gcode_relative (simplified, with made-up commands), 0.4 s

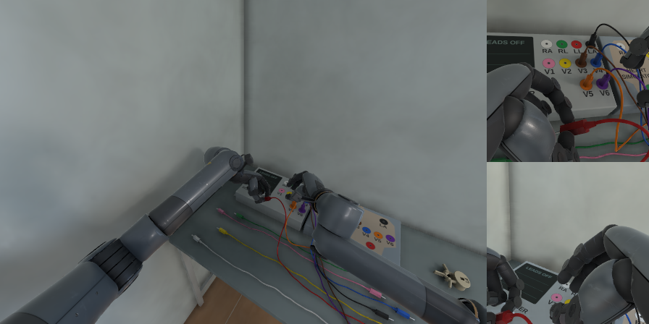R 593 -136 209, 43 42 -80, 89 -34 30, 23, tips 17 27 124, 25 66 125, 6 66 125, -13 41 66. L 603 -58 149, -51 -48 -71, -85 39 35, 0, tips 16 -34 107, 25 -57 109, 6 -45 64, -14 -43 56. Base. Camera 137 1 667, 79 2 -61, 3 -100 0

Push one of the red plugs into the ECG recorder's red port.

T1 G91 G1 X-22.0 Y30.3 Z3.8 A6.8 B-5.1 C0.3 S22.8
T2 G91 G1 X0.2 Y-1.0 Z0.5 A0.0 B0.2 C-0.3 S0.0
